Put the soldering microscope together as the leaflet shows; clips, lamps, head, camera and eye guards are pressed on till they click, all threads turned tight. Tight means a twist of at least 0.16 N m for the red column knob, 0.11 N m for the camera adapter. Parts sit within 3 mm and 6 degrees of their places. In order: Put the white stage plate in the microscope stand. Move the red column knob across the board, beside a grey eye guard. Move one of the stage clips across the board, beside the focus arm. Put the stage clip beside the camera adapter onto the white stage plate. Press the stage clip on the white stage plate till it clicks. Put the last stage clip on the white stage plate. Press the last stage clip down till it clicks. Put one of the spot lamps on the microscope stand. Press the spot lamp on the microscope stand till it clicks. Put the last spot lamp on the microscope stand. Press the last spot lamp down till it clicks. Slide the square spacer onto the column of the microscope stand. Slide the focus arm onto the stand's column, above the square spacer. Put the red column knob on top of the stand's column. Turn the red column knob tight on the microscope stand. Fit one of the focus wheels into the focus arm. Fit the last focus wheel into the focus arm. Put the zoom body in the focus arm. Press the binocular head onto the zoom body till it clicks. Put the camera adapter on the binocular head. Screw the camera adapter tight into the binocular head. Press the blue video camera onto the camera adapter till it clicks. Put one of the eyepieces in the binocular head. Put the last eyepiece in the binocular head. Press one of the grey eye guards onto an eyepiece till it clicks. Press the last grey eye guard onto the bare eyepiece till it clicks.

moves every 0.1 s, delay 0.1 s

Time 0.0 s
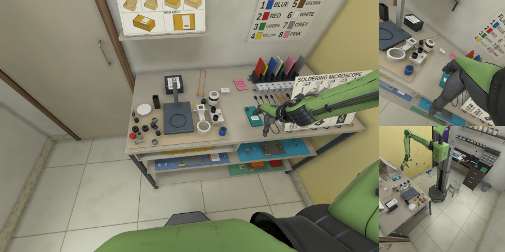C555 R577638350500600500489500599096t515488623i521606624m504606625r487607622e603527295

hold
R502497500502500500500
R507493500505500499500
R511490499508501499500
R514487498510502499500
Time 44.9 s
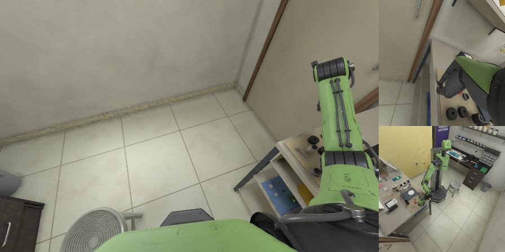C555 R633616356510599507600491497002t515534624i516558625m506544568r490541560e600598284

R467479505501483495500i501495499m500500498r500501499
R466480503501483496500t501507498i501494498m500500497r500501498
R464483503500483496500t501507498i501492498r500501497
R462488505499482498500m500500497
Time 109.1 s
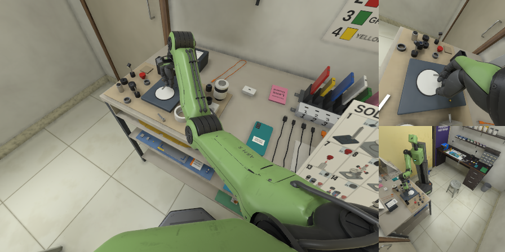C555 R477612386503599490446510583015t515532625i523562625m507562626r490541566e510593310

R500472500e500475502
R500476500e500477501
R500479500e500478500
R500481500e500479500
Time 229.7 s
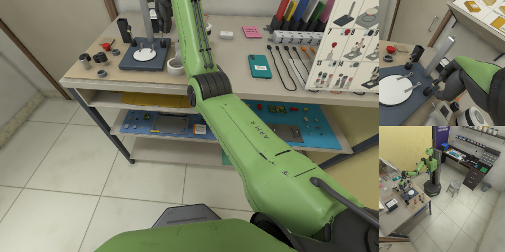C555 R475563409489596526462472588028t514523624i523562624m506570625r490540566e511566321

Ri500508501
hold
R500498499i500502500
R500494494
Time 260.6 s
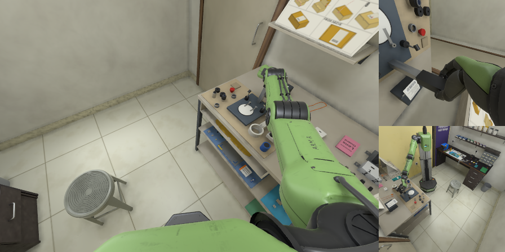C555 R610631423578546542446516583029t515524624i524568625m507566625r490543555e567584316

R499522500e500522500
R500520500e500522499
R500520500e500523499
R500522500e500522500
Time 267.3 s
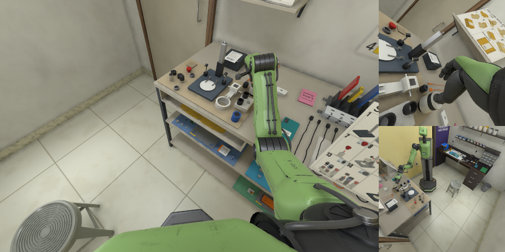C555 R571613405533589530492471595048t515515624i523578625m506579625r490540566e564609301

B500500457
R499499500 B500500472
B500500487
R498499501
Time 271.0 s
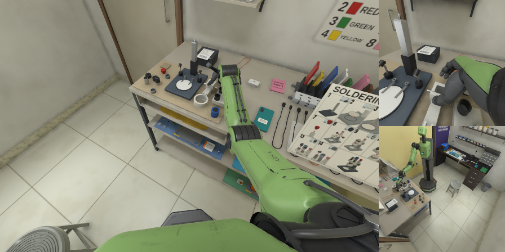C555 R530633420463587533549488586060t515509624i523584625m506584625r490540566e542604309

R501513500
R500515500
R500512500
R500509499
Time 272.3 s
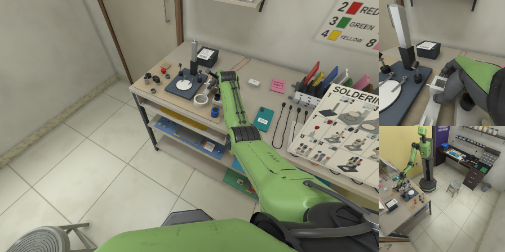C555 R530640420463587533549488586050t516514624i523579625m506579625r490540566e542605309

Ri500495500m500495500
Rt500504500i500501500m500495500
Rt500504500m501500500
Rt501500500i500499500m500499500
Rt501514498i500492499m500493498r500500499
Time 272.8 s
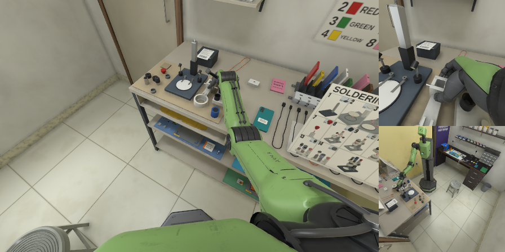C555 R530640420463587533549488586043t515518624i523576625m507575626r490540566e542605309

Rt502528492i499484497m499485495r500500497
Rt503538486i498480495m499480492
Rm499481493r500500497
Rt503538486i498479495m499479493r500500497
hold
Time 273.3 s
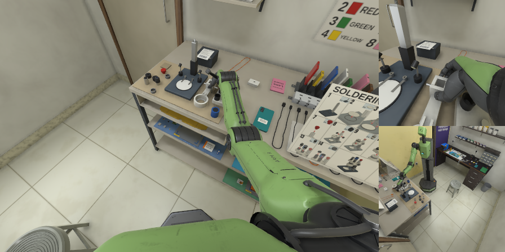C555 R530640420463587533549488586038t515521624i523575625m506574625r490540563e542605309

Rr500500497
hold
R500498500r500501497
R500494500
R500488500
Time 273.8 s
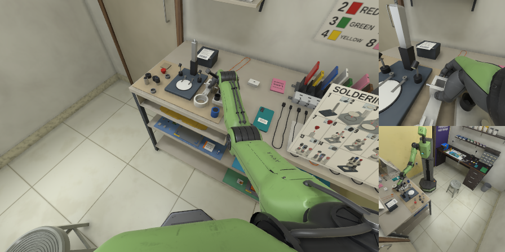C555 R530640420463587533549488586038t515521624i523574625m506573625r490541558e541605309

R500482500r500501498
R500481500
R500481499
R499487499500501501500t508539485i498482495r499501499
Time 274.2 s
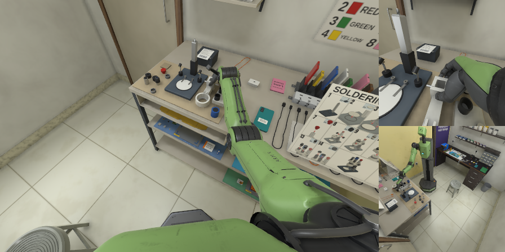C555 R530634420463587533549488586038t512520624i524573625m506573625r490542556e542605309

R499493499
hold
hold
hold
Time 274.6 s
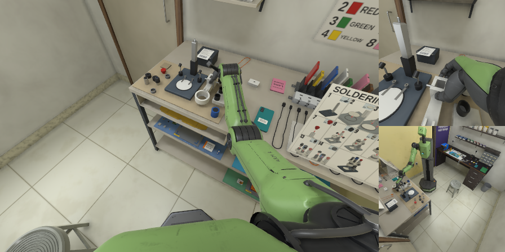C555 R530631420463587534550488586038t513520624i523573625m506573625r489543555e542605309

hold
hold
R498498499
hold
hold
R498498500
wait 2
R499494499t508539485
R499487499
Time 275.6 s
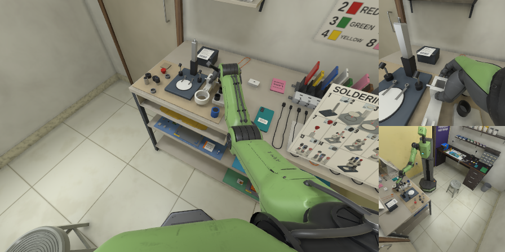C555 R530631420463587534550488586038t513520624i523573625m506573625r489543555e542604309

R500479500
R502474500
R509469499499501500500
R517466499499503499500
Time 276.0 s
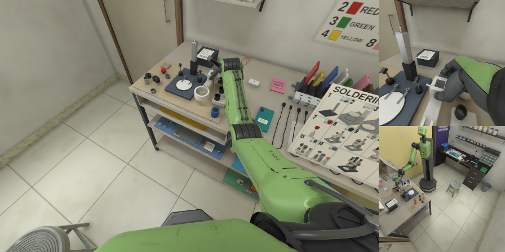C555 R530624420463587534550487586038t515520624i523573625m506572625r489543555e542603310

R528468499499505498500
R536472498499506498500
R540475497499507498500
R541476496499507498500
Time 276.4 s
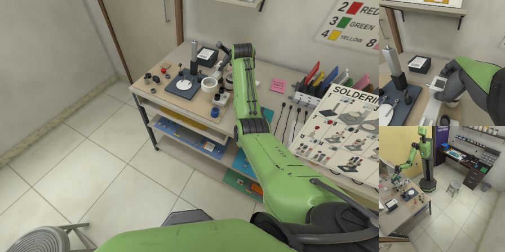C555 R542611420468588536555487582038t515520624i523573625m506572625r489543555e548599313

R540475495499507498500
R539475493499507498500
R536477493499506498500
R532480493500506498500
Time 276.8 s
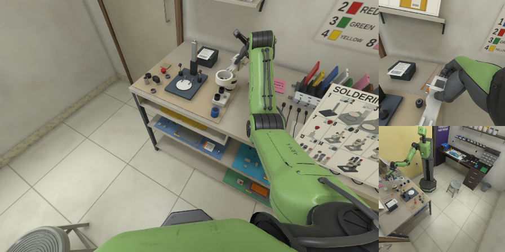C555 R560601418475589538563485576038t515520624i523573625m506572625r489543555e556595314

R524483493500505499500
R518487494499503499500
R510492497
R502496499500501500500
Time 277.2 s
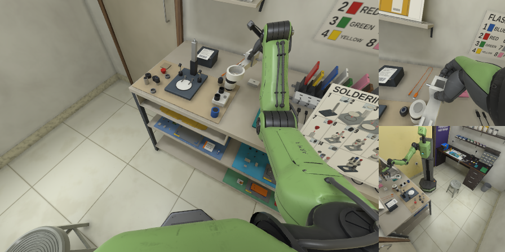C555 R573594415481590539568483571038t516520624i523573625m506572625r489543555e563592314

R499498499
hold
hold
R499495500e499496501
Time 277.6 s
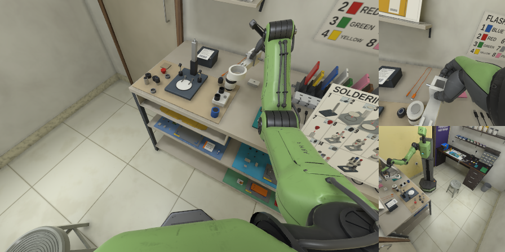C555 R573594415481590540569483571038t516520624i523573625m506572625r489543555e563592314

R499492500e499492501
R498491500t504540485m500482493e499492500
hold
hold
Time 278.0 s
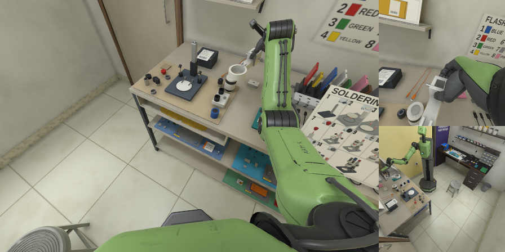C555 R573594415481590540569483571038t516520624i523573625m506572625r489543555e563592314

R499499500
hold
hold
B500500502
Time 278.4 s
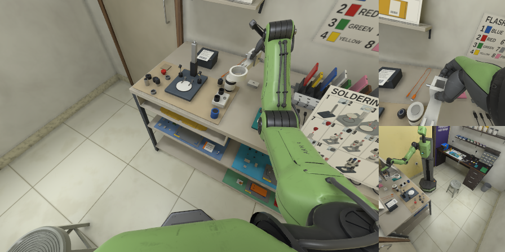C555 R573594415481590540569483571038t514520624i523573625m507572625r489543555e563592314

B500500512
B500500527
R496498500 B500500543
B500500556
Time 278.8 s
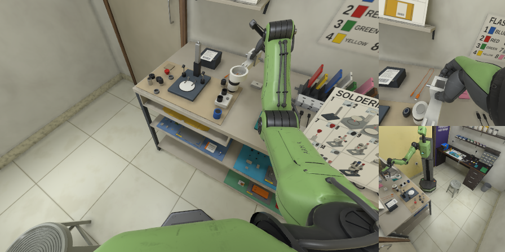C555 R573594416481590540569483571038t513520624i523573625m507573625r489543555e562592314

R496498500t508539485m499481493 B500500565
R498498500 B500500570
B500500570
R499498500500500500500 B500500567
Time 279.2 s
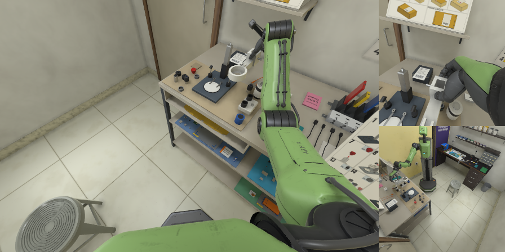C555 R572594416481590540569483571038t515520624i523573625m507572625r489543555e563592314

B500500560
R499498499 B500500549
B500500536
B500500520
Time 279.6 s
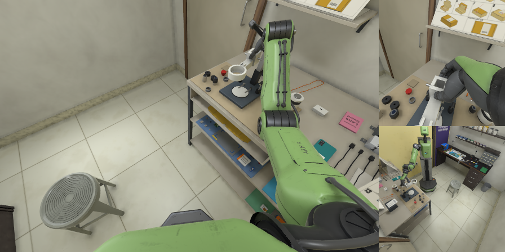C555 R573594416481590540569483571038t516520625i523573625m506572625r489543555e562592314

R500498499
R501498499
hold
hold
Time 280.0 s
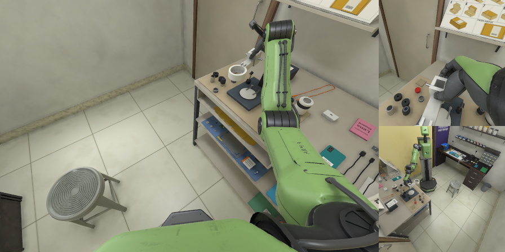C555 R573594415481590540569483571038t516520625i523573625m506572625r489543555e563592314

hold
R505495503500501501500
R512492507500502501500
R518489512500502501500
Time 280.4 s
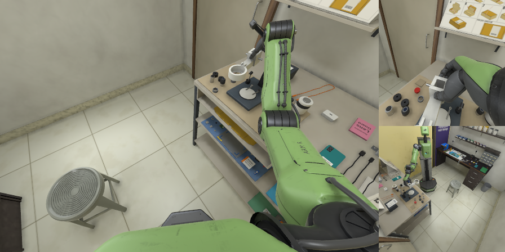C555 R575593417481589541570483570038t516520625i523573625m506572625r489543555e564590315

R522487514499503501500
R528483515499504502500
R533481515500505503500
R535480511501505504500
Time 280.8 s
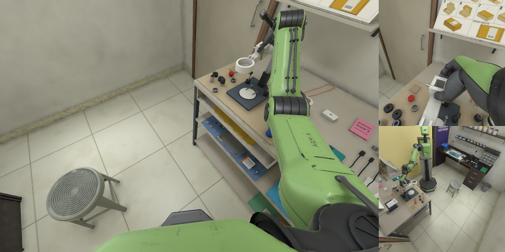C555 R585588423481589541573485567038t516520625i523573625m506572625r489543555e566575320

R534482507500505504500
R530485504500504504500
R526488501500504504500t504540485
R520494498500503504500
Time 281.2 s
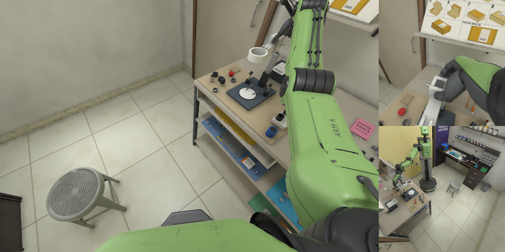C555 R598582427479588542578489562038t516520624i523573625m506572625r489543555e569562322

R515500497500503504500
R509506497499502503500
R505507497
R501504498
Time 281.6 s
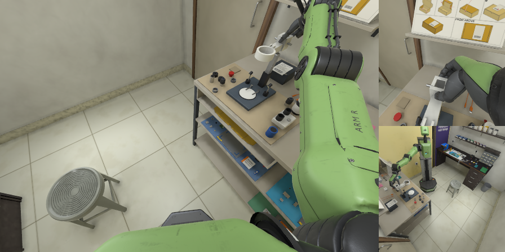C555 R605583426476587543580493559038t514520624i523573625m506572625r489543555e572551321

hold
hold
hold
hold
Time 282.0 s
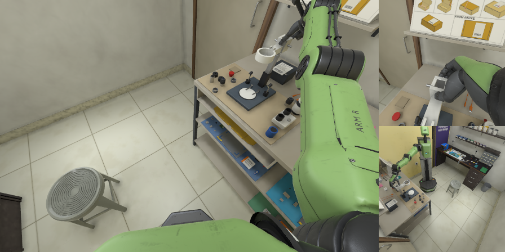C555 R605584426477587543581493559038t514520624i523573625m506572625r489543555e572552321

Rt507540485
hold
hold
R499498499500501502500
R498498499500502504500
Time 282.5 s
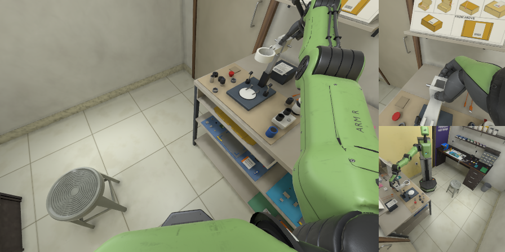C555 R605584426476587543581493558038t514520624i523573625m506572625r489543555e572551321

R497498499
hold
R499499499499500501500
R499501499e499497500
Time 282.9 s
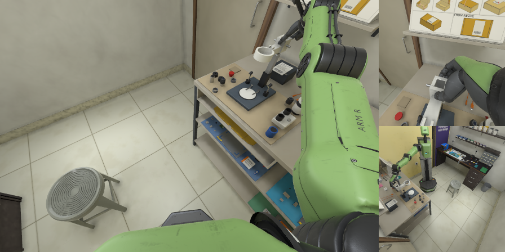C555 R605586426474587543582496557038t514520624i523573625m506572625r489543555e572550321

R499501499e499505500
R499505498
R500501500
R500503499
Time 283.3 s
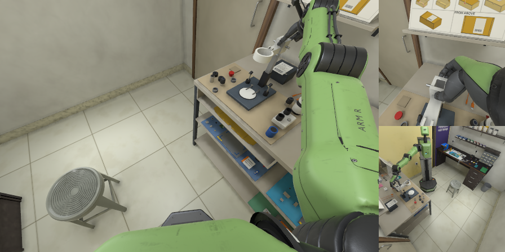C555 R604586426474587543582496558038t515520624i523573625m506572625r489543555e572550321

R499503499e500505500
R499503499500501500500e499511500
R499505499
R500502500
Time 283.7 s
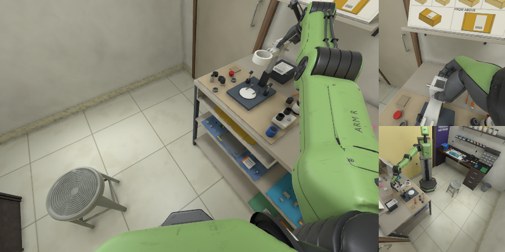C555 R605588426475587543582495557038t514520624i523573625m506572625r489543555e572553321

R499504498
R499503499
R500504500t507540484
hold
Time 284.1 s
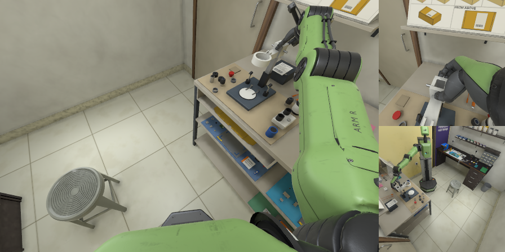C555 R605591427475587543582495557038t514520624i523573625m506572625r489543555e572553321

hold
hold
hold
hold
R499502499e499507500
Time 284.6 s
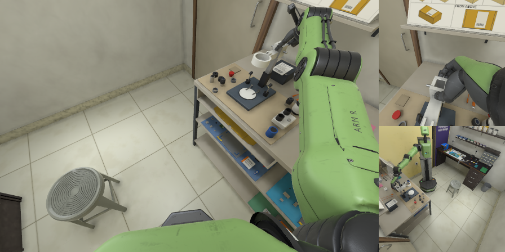C555 R605591427475587543582495557038t514520624i523573625m506572625r489543555e572553321

R499509499e500515500
R500518499e499520500
R500523500e500524500
R500528499e500525500
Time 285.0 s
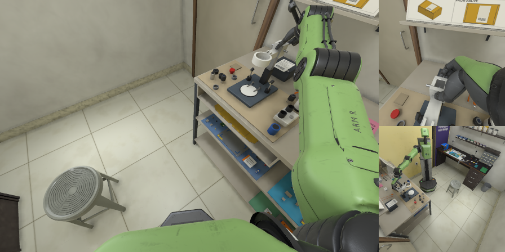C555 R605590427475587543582495557038t514519624i524572625m507572625r489543555e572551321

R500530499e500524500
R500526499t509540485m499482494e500522500
R500522499e500521500
R500519499e500521500
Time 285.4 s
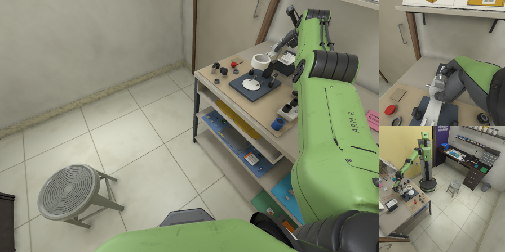C555 R605592427475587543582495557038t515519624i524572625m507572625r489543555e572554322

R500515499e500521500
R500508499
hold
hold
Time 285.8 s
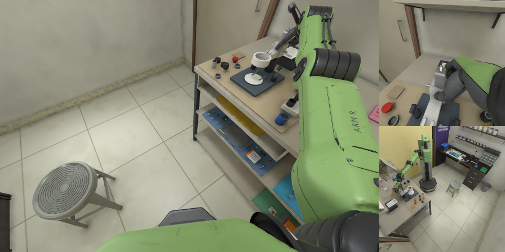C555 R605590427475587543582495557038t515519624i524572625m507572625r489543555e572553321

hold
hold
R499500500t505528492i499489497m499488496
Rt501507499i500497499m500497499
Rt500499500i500501500m500501500
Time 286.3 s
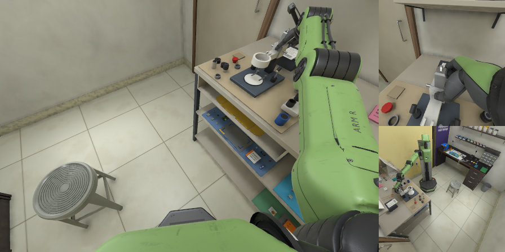C555 R605591427475587544582495557038t515519624i524572625m506572625r489543555e572553322

Rt500498500i500502500m500502500
Rt501498499i500504500m500504500
Rt501495499i500506500m500505500r500499501
Rt501492499i500510500m500510500r500499505
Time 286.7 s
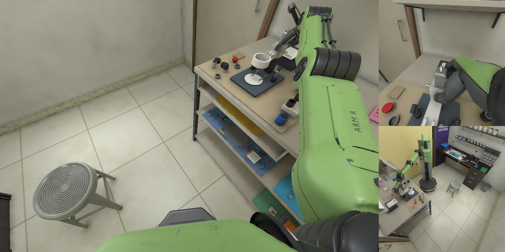C555 R605590427475587543582495557045t515516624i524575625m506575625r489543555e572553322

Rt500495500i500506500m500506500r501497506
Rr501498507
Rt500501501i500500501r500499505
Rr500500504
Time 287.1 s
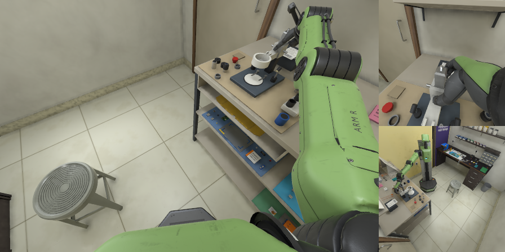C555 R604591427475587543582496557058t515510624i524583625m507582625r490540563e572552322

hold
Rr500500502
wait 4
R501501500
hold
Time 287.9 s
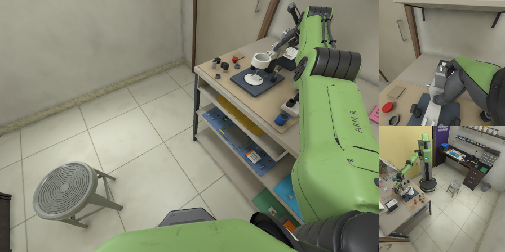C555 R604591427475587543582496557057t515511625i524583626m507582625r490540566e572552322

hold
R501499499500501500500
R503499498500503500500
R504500497500504500500
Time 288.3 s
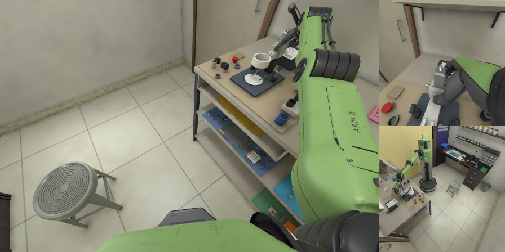C555 R605591426476587544583496555057t515511625i524583626m507582625r490540566e572556321

R504501495500504500500
R506500490500505500500
R507500484500506500500
R506500479499506498500
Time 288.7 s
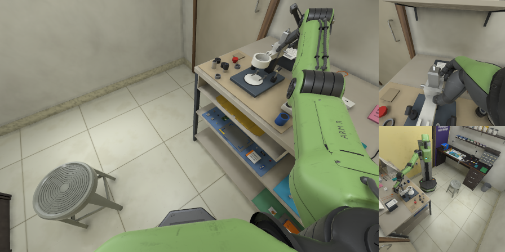C555 R608591422479587545587495548057t515511625i524583626m507582625r490540566e574568319

R503501476498504497500
R497501473497501494500
R491501471495498492500
R485503469494495491500
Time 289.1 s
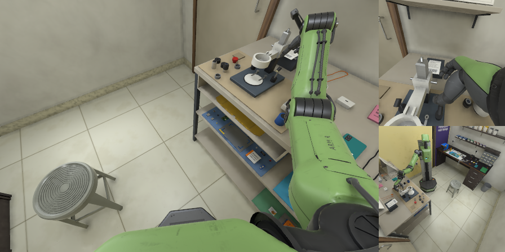C555 R608591412487589543588491546057t515511625i524582626m507582625r490540566e577580314

R481506467493493490500
R478512466492492490500
R477519466492492491500
R478527470493492492500
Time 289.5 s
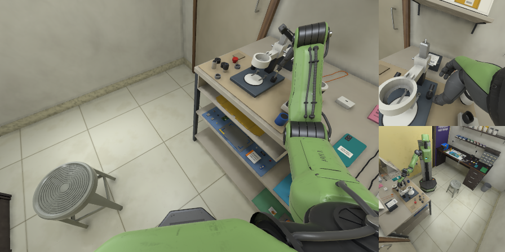C555 R600597395498595532581483556057t515511625i524582626m507582625r490540566e580597303

R479533474493492493500
R480536475493492494500
R481536475493492495500
R483531476494493496500
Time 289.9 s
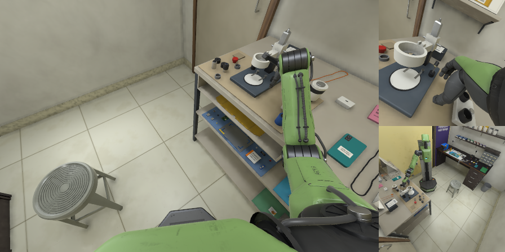C555 R593610384503597525573481566057t515511625i524582626m507582625r490540566e581606295

R485526478495493496500
R488520482496495497500
R491515486497496498500
R495508493
